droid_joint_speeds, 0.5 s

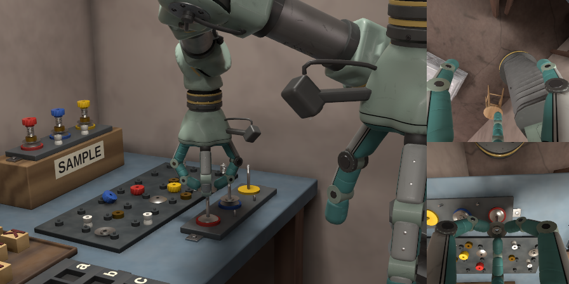R joints 119 11 102 128 57 71 34, 217 -517 71, 0 0 -100, 100 -10 0, 28, tips 0 -24 132, 18 10 132, -19 10 132. L joints 116 25 -86 98 -108 126 -58, 444 87 258, 0 0 -100, 0 -100 0, 142, tips 0 82 147, 71 -41 147, -71 -41 147. Torso joints 252. Base. Camera 826 362 468, -56 -78 -28, -81 59 -2

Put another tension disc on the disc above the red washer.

[-0.17, 0.08, 0.17, 0.01, 0.28, -0.04, -0.13, 0.90, 0.000, 0.000, 0.000, 0.000, 0.000, 0.000, 0.000, 0.000, 0.000, 0.00, 0.00, 0.00, 0.00, 0.00, 0.00, 0.00, 0.00, 0.000, 0.000, 0.000, 0.000, 0.000, 0.000, 0.000, 0.000, 0.000, 0.000, 0.000, 0.000, 0.000]
